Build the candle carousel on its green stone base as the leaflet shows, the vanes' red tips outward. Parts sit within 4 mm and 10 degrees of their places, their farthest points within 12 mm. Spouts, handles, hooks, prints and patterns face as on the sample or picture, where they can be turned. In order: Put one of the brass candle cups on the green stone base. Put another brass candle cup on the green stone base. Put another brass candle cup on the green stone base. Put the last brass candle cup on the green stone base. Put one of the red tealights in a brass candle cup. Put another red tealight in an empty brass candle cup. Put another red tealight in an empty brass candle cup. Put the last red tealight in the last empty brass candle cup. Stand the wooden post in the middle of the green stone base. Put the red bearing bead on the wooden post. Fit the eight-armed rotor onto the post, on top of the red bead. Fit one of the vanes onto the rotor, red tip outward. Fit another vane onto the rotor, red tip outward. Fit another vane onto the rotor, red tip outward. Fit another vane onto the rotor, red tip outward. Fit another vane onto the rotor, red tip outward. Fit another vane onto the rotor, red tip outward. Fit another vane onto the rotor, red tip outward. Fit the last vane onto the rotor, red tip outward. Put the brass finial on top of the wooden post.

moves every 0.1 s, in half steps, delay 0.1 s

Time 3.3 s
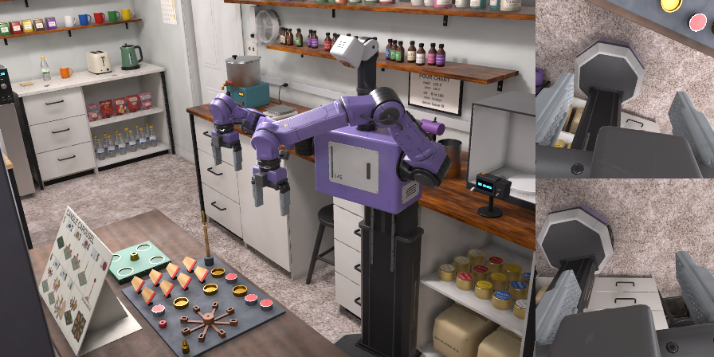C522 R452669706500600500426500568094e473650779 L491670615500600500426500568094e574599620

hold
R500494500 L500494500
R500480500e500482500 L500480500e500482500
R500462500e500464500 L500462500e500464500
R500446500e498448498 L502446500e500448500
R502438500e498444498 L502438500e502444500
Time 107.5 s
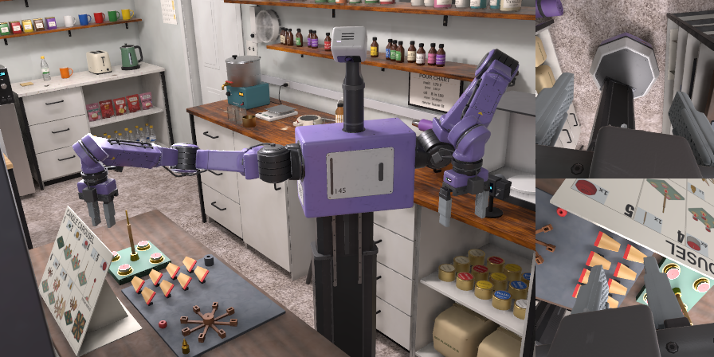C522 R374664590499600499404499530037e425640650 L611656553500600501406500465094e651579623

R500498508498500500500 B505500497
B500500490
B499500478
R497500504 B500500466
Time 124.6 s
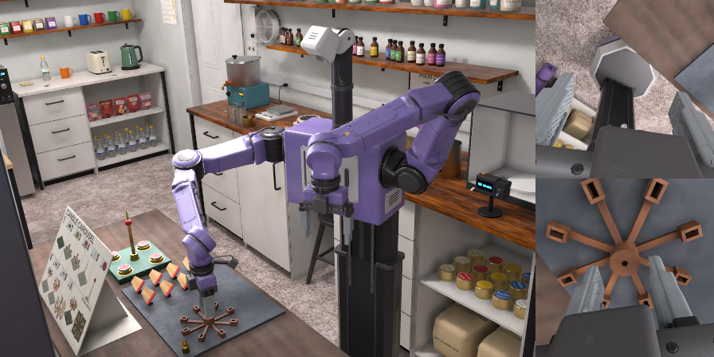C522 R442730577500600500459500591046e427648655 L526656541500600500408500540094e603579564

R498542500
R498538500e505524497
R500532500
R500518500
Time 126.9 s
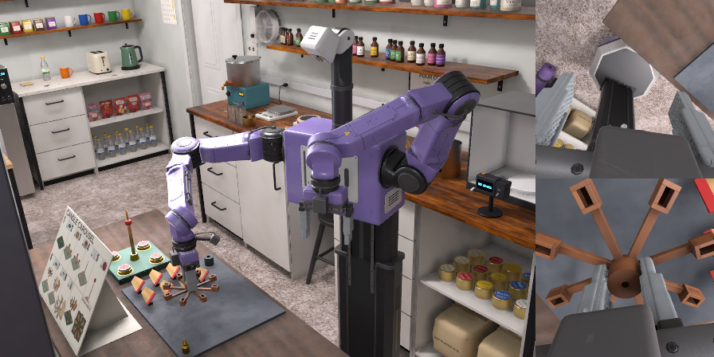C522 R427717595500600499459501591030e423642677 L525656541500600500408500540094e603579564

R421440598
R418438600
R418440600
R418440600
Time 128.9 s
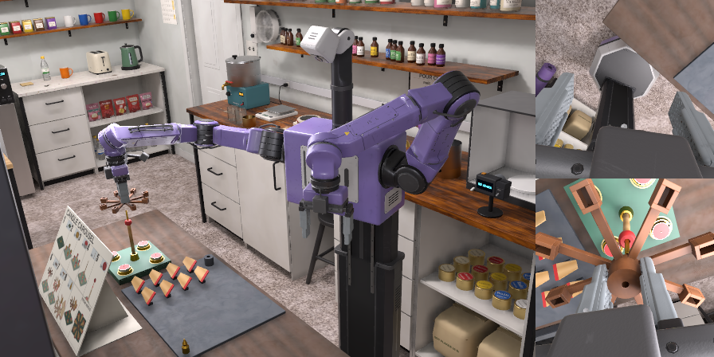C522 R366681669500600499460501592030e435640716 L525656541500600500408500540094e603579564

hold
R500500500
hold
hold
R500510500
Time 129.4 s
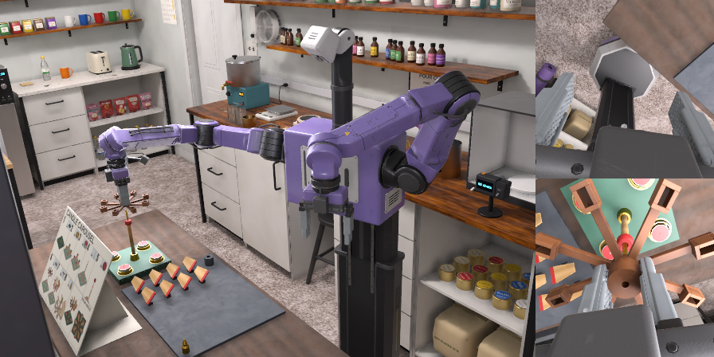C522 R366682669500600499460501592030e435640716 L526656541500600500408500540094e603579564

R500522500
R500528500
R500528500
R500526500
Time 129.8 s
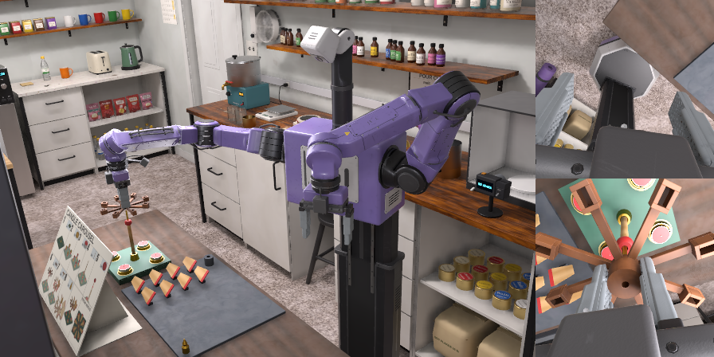C522 R366685669500600499460501592030e435640717 L526656541500600500408500540094e603579564

R500528500
R502536500
R502544500
R500542500
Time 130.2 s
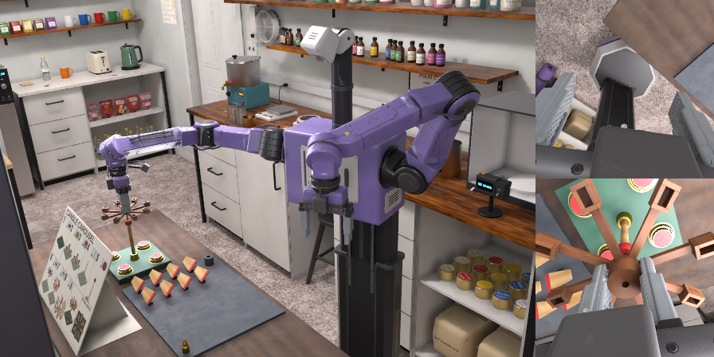C522 R366691669500600499460501592030e435641717 L526656541500600500408500540094e603579564

R500534500
R500522498
hold
hold
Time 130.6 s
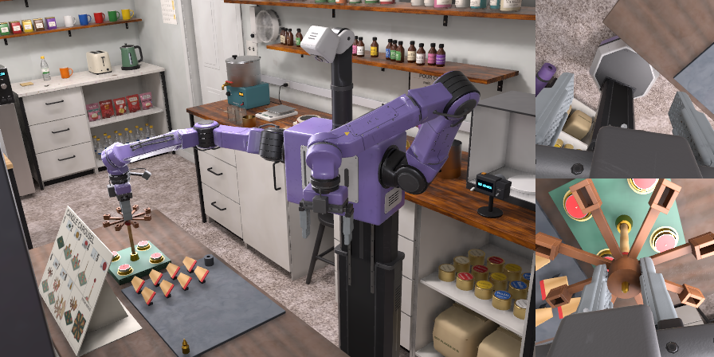C522 R366696669500600499460501592030e435641717 L525656541500600500408500540094e603579564

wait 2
R500500500500500500540
R500500500500500500540
R500500500500500500540
R500500500500500500540
R500500500500500500540
R500500500500500500540
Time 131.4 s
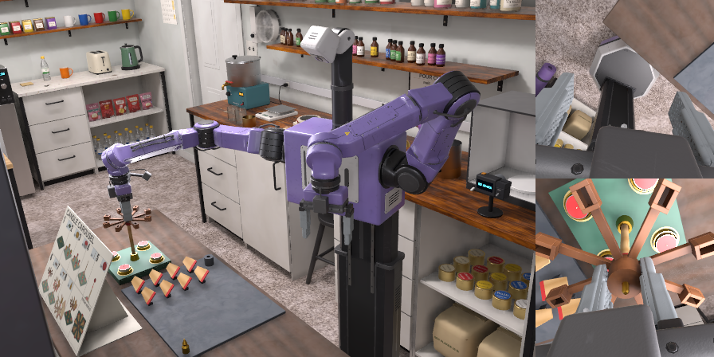C522 R366696669500600499460501592030e435641717 L526656541500600500408500540094e603579564

R500500500500500500537
hold
hold
hold
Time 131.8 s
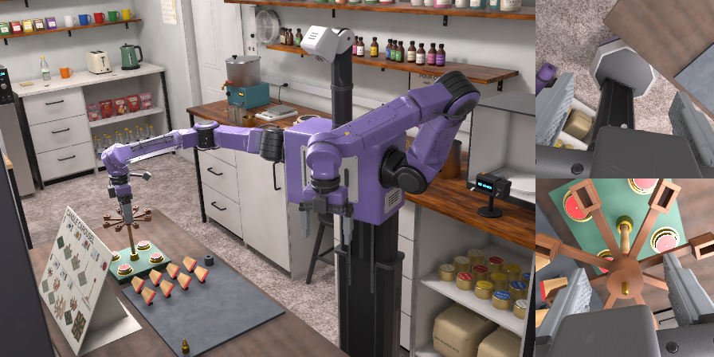C522 R366696669500600499460501592072e435641717 L526656541500600500408500540094e603579564

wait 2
R500484500
R502464500
R504440499
R515430495
R546438483500496500500
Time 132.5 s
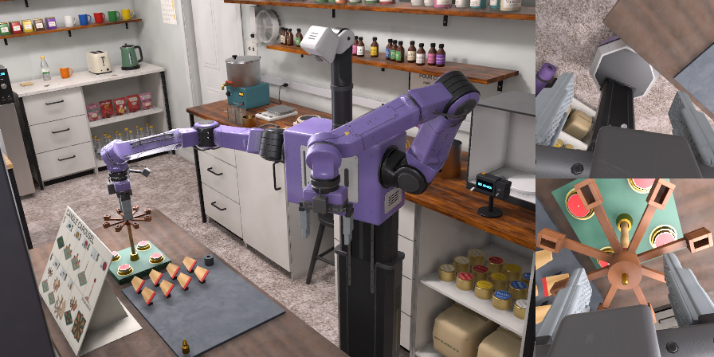C522 R366692669500600499460501592072e435641717 L525656541500600500408500540094e603579564

R580458469500494500500
R606486460500490500500
R619508457500488498500
R623524456500486498500
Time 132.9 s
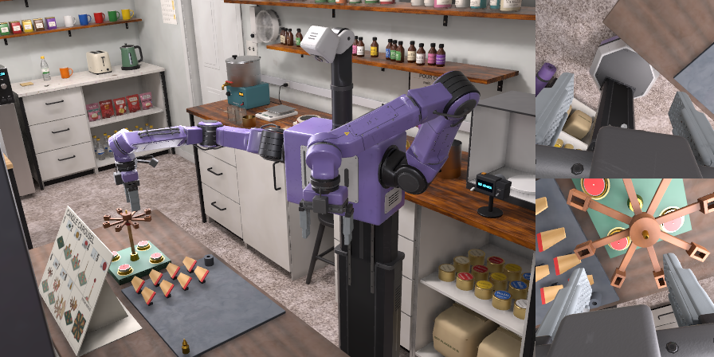C522 R379684664499600499456500590072e440643723 L526656541500600500408500540094e603579564

R621532455500486498500
R619540455500486498500
R615548458500488498500
R606556460500488498500
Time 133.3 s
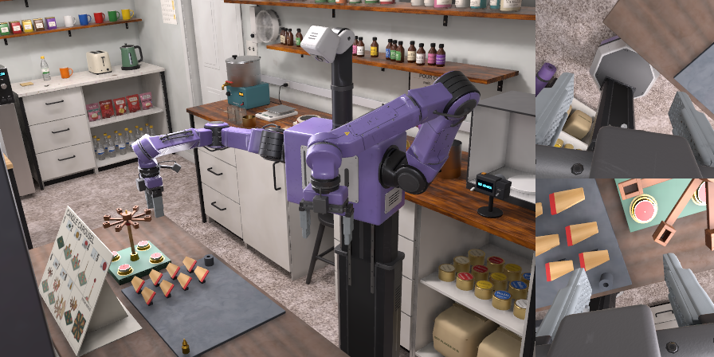C522 R399689657499600500449500586072e444646728 L526656541500600500408500540094e603579564

R597564465500488498500
R579576471500488498500
R562586478500488498500
R537594487
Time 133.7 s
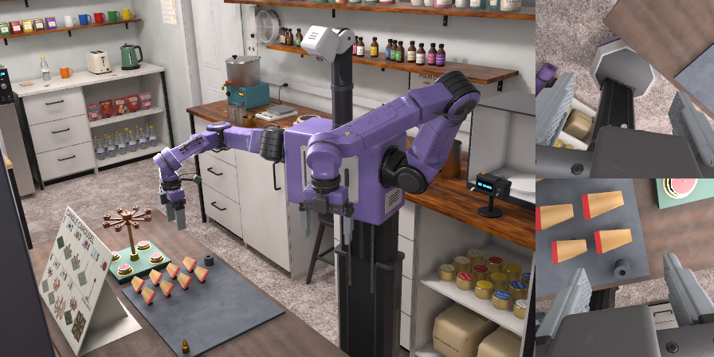C522 R414700651500600501444499583072e445647729 L526656541500600500408500540094e603579564

R520596494
R509590498
R502580498
R502564500
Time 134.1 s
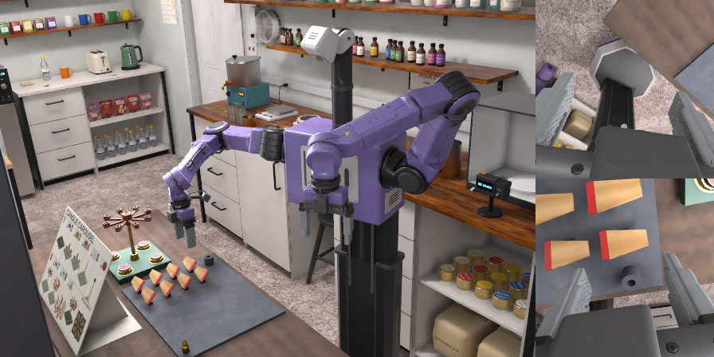C522 R418716650500600501442500581072e444647727 L526656541500600500408500540094e603579564

R500548500
R500528502
hold
hold
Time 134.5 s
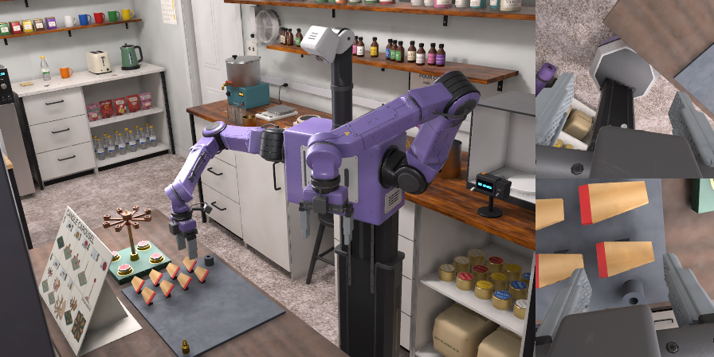C522 R418723650500600500441500581072e443646726 L526656541500600500408500540094e603579564

R500500500
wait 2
R500512500
R500524500
R502538500
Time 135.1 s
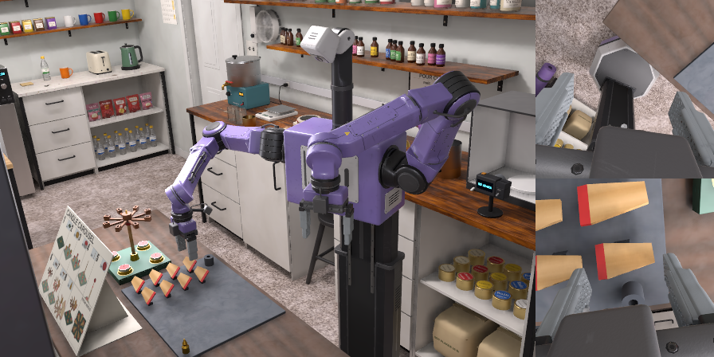C522 R418724650500600500442500581072e443646726 L526656541500600500408500540094e603579564

R502542500
R502540500
R500532500
R500520500
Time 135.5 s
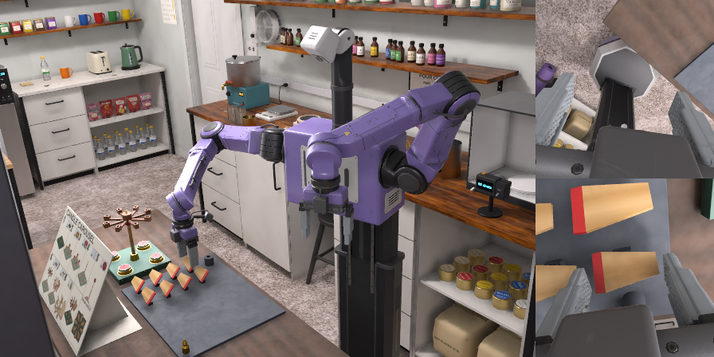C522 R418731650500600500442500581072e441646724 L526656541500600500408500540094e603579564

hold
hold
hold
R500500500500500500480
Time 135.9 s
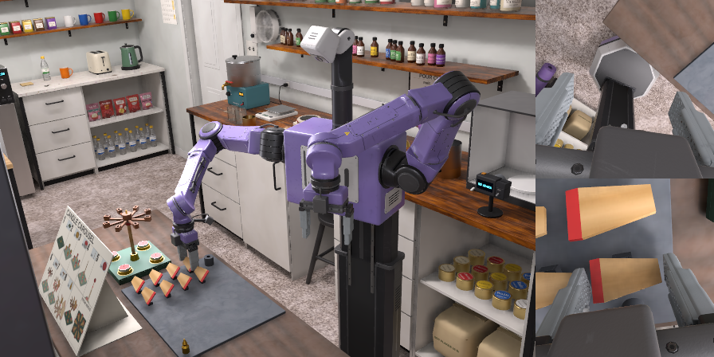C522 R418733650500600500442500581072e440646724 L526656541500600500408500540094e603579564

hold
hold
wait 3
R500484500
R500466500500498500500
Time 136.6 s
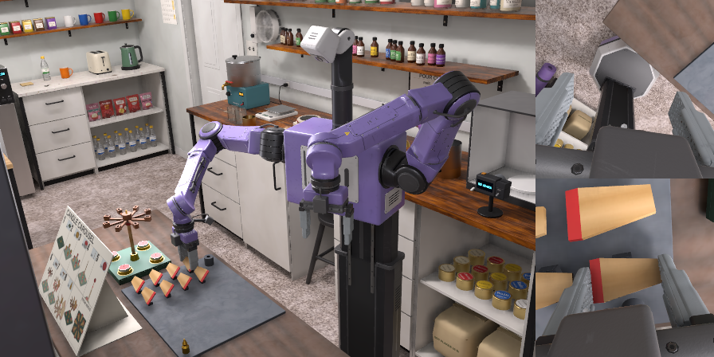C522 R418733650500600500442500581063e440646724 L526656541500600500408500540094e603579564

R500442500500494500500
R500428502500488500500
R495426503500476500500
R493430505500464500500
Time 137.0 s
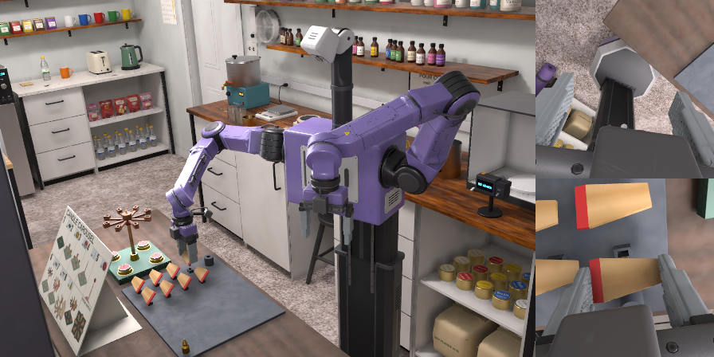C522 R418725650500600500439500579063e443646726 L526656541500600500408500540094e603579564

R491438506500456500500
R488442508500452500500
R488446510500452500500
R485446511500452500500
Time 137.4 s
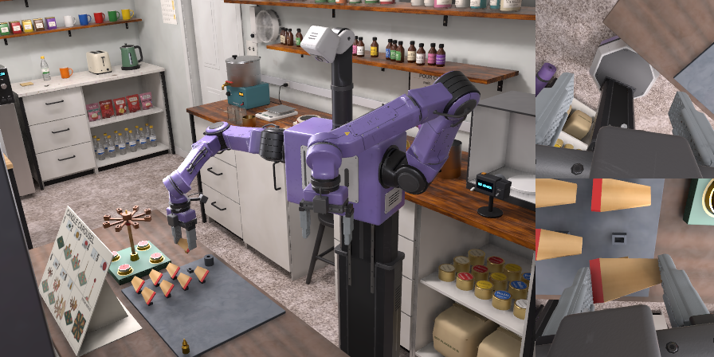C522 R416714651500600500423500564063e445647729 L526656541500600500408500540094e603579564

R483448513500452500500
R480448516500452500500
R476452518502452500500
R474452519502452500500
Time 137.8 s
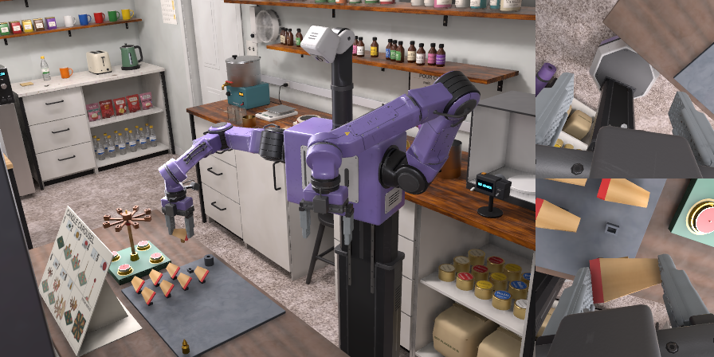C522 R413705653500600499408500540063e447648730 L526656541500600500408500540094e603579564

R471456521502452500500
R471458523500452500500
R469460524500452500500
R466462526500452500500
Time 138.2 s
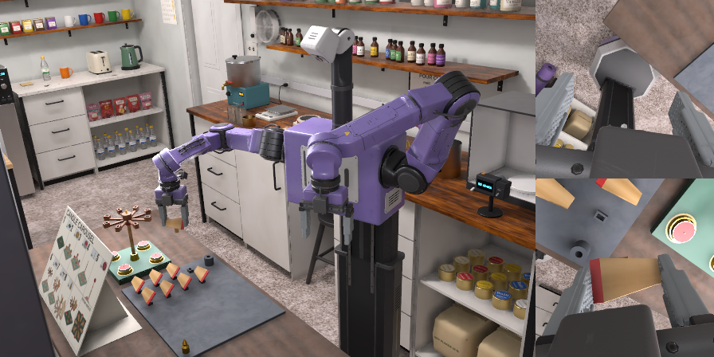C522 R408697657500600500400500509063e448649731 L526656541500600500408500540094e603579564

R464464527500452500500
R464468527500454500500
R461470529500452500500
R459472530500452500500
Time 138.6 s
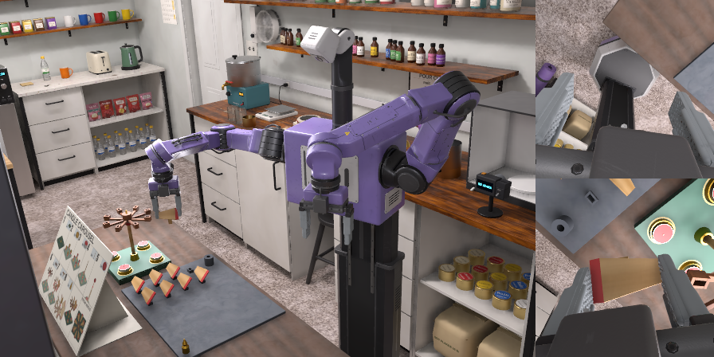C522 R402691661500600500402500481063e448649731 L526656541500600500408500540094e603579564

R459476532500452500500
R459478532502452500500
R459480532500452502500
R459482532500452502500
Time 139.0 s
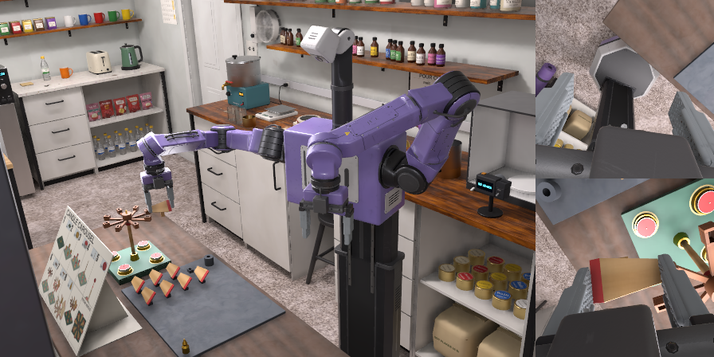C522 R395687667501600500411500455063e447649730 L526656541500600500408500540094e603579564

R457484532500452502500
R456484534500452500500
R456484534502452500500
R456484534500452500500
